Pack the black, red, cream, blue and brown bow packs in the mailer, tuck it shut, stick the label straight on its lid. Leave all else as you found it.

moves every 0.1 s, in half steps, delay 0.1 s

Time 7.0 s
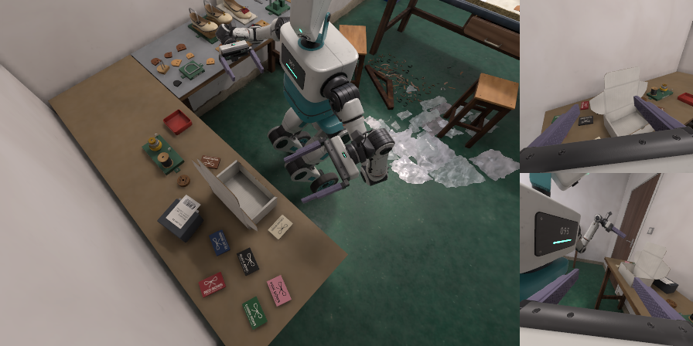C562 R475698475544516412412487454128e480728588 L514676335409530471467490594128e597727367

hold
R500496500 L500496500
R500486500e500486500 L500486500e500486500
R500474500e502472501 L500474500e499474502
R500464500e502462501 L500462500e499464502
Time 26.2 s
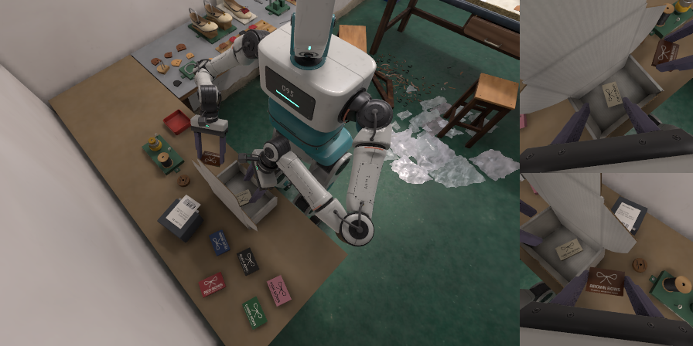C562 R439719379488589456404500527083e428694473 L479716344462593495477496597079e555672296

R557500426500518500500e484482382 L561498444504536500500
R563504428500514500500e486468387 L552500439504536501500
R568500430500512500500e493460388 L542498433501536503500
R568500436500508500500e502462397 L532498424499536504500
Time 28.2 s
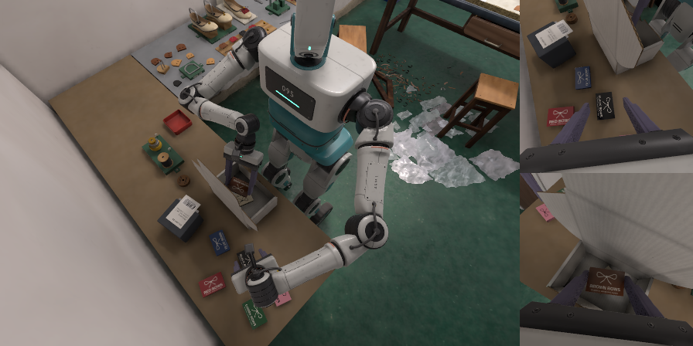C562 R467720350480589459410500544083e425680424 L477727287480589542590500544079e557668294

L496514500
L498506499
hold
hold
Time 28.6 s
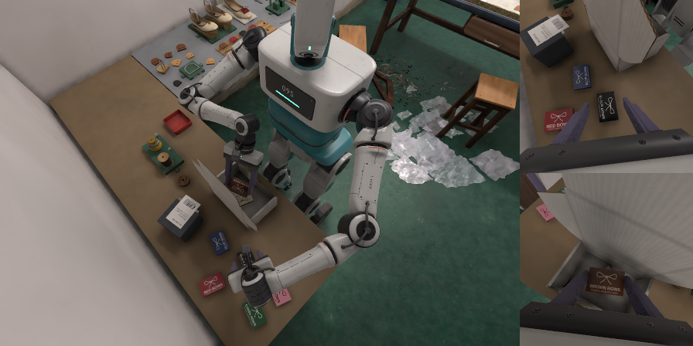C562 R467720350480589459410500544083e425680425 L475731288481589541591500542079e554670295

hold
R499522497 L499516504
R496546494 L497534507
R495562491 L495542507
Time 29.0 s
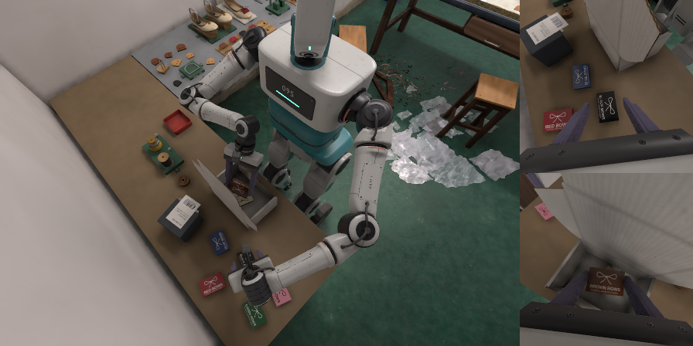C562 R467724349480589459410500544083e425681425 L475734288481589541591500542079e554670296

R495564490 L495538507
R497560492 L497534507
R498552495 L496532505
R500540496 L497526501500498500500
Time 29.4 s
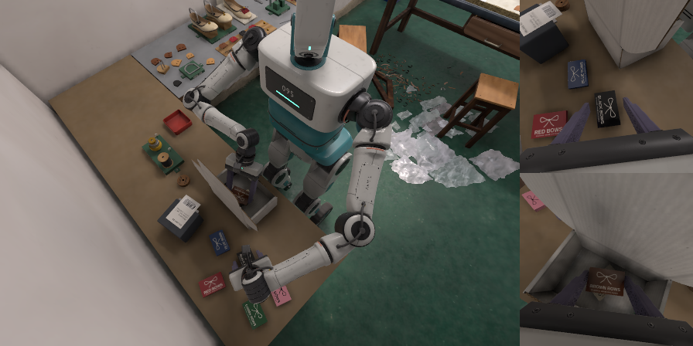C562 R466737347480589459410500544083e427686428 L474742289481589541591500542079e553674297

R499526497 L500522500
R500512500 L500512500
hold
R500500500500502500500 L500500500
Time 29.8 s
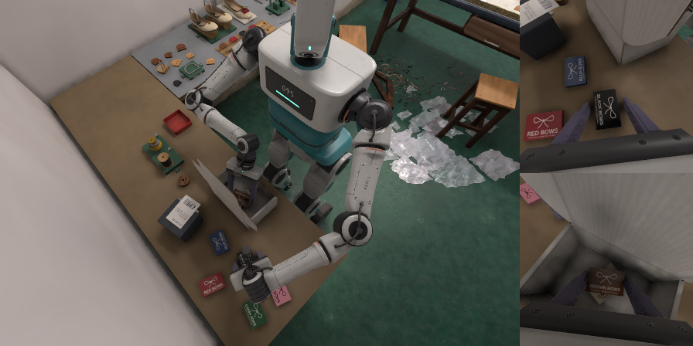C562 R466742347480589459410500544083e428689429 L474746290481589541590500543079e552675298

R500500500500502500516 L500500500500500500472
hold
hold
hold
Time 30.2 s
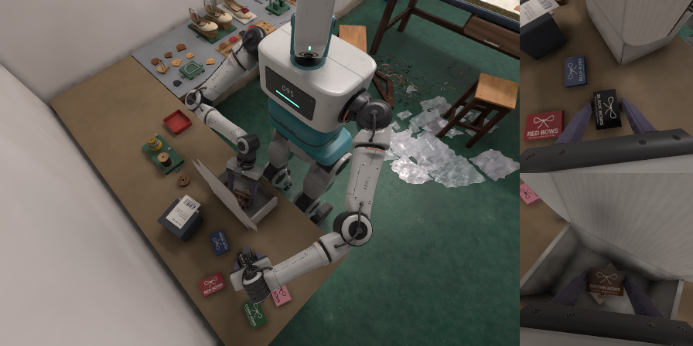C562 R466742347480589459410500544083e428689429 L474746290481589541590500543060e552675298

hold
hold
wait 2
R502470505 L510470502500496500500
R502436512500498500460 L525444503498492499500
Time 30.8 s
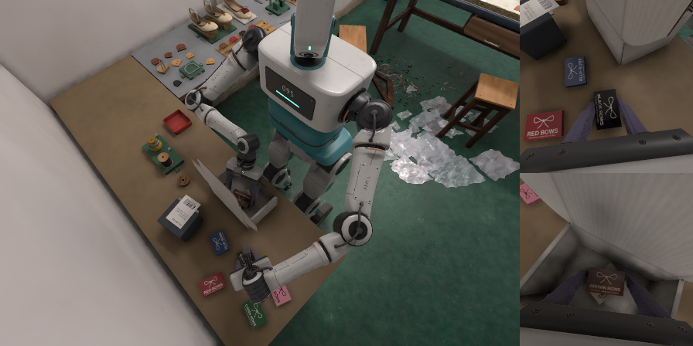C562 R466742347480589459410500544099e428689429 L474746290481589541590500543054e552675298

R495414517500496500460 L554438504497484497500
R487406521502496501460 L581448508498476493500
R479402526502494501500e470444505 L597464510499470491500
R471404530502492501460e467444517 L600478514501468492500
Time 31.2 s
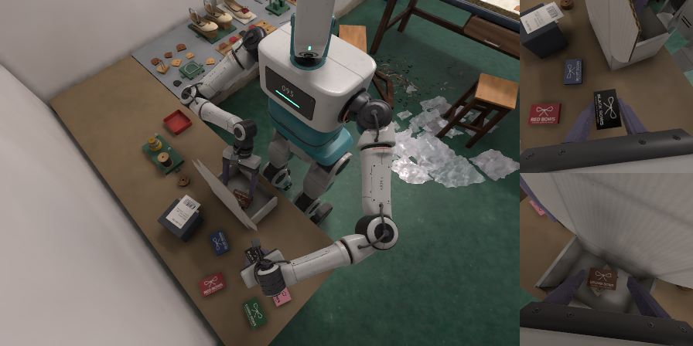C562 R464725350481589459409500542094e424682429 L485734291479591537585498553054e569671294

R462408532501490503462 L586484521501466492500
R456412534501490503500 L567482531500466494500
R452416535502490501500 L544480541499466497500
R447420537502488501500 L521476549498464499500
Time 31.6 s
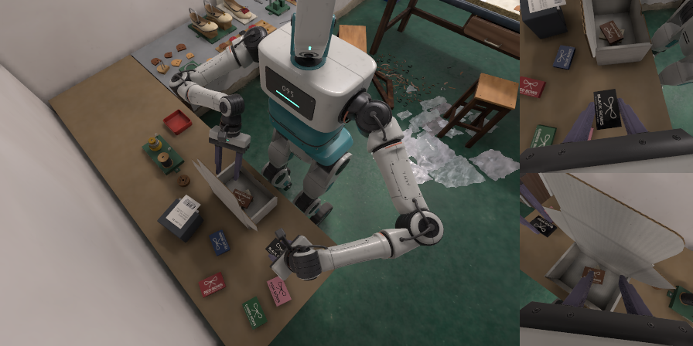C562 R455702358483589458406499535059e416667438 L505728296474592528565495576054e597664297

R442424537502488501500 L499474558500464500500
R438426538502488501500 L482470562499466502500
R435428539502486501500 L469468567499466504500
R435430541501484503500 L457468571499464504500
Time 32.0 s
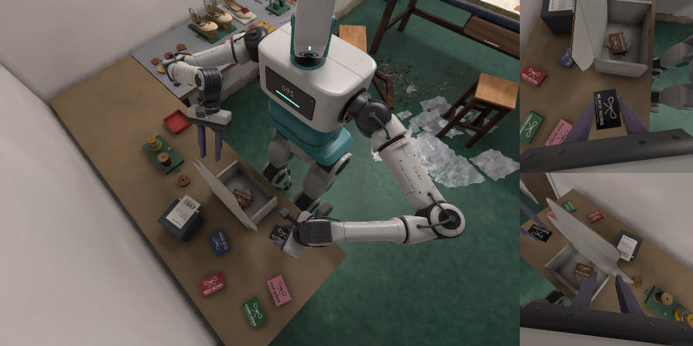C562 R442685367487589457403498525034e412659452 L504722309466592518543498590053e601662298

R433432540501484503500e496458565 L449468575500464506500
R430434537502484501500e499452562 L445470573500464506500
R427436532504480501500 L444472571500464506500
R428446525505476504500 L446478567500464504500
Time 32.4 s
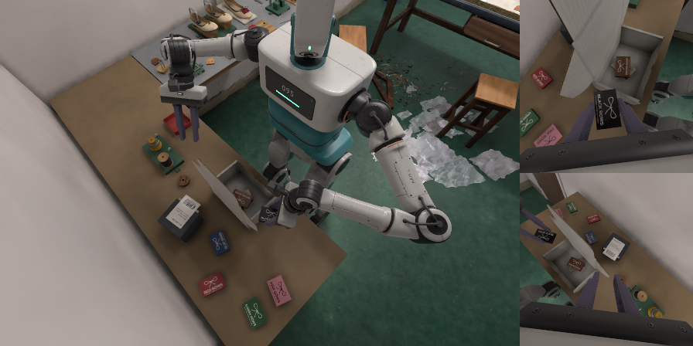C562 R429671374491590457401497514034e411652462 L494716323459591508520500598053e592665295

R441480503505472504500 L445484562500464504500
R458516477507470503500 L446488560500464504500e377524506
R471550452511470504500 L447496552501464503500e378520516
R476568441510470506500 L448506546501464503500e387522526
